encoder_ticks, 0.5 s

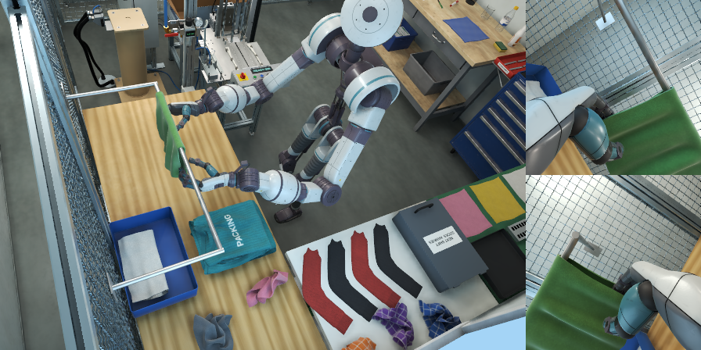R joints 38 9 -24 95 2 -33 112, 861 20 409, 58 81 4, 81 -58 -8, 39, tips 21 28 153, 30 88 154, 6 88 154. L joints 34 27 -9 95 45 -29 83, 853 239 407, 57 -82 3, -82 -56 8, 39, tips 21 -28 153, 30 -87 155, 6 -87 155. Torso joints 569. Base. Camera 1124 1035 1669, -36 -44 -82, -90 38 19
2485,2146,1777,3131,2072,1676,3327,39,21,28,153,30,88,154,6,88,154,2432,2353,1940,3134,2559,1718,2995,39,21,-28,153,30,-87,155,6,-87,155,569,0,0,2048

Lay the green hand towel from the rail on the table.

2456,2142,1778,3116,2053,1718,3330,22,21,37,153,30,80,154,6,78,154,2401,2355,1927,3117,2579,1770,2967,20,21,-36,153,30,-75,155,6,-75,155,569,0,0,2048
